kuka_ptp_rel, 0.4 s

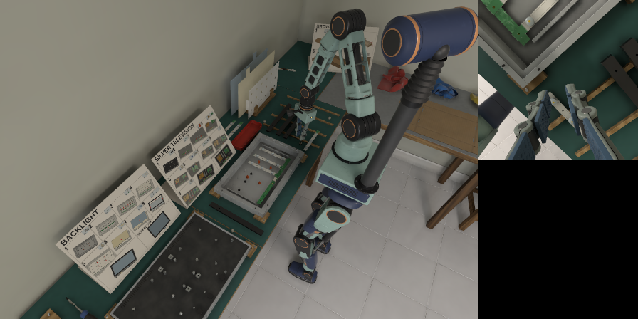R joints 35 31 6 139 -17 12 -77, 297 -155 106, -1 0 -100, 89 -45 -1, 24. Torso joints 446. Base. Camera -34 966 1226, 34 -55 -76, -84 -54 0

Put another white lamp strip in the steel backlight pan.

PTP_REL {A1 18.17, A2 6.89, A3 2.88, A4 -4.70, A5 -13.71, A6 -1.48, A7 -25.43}
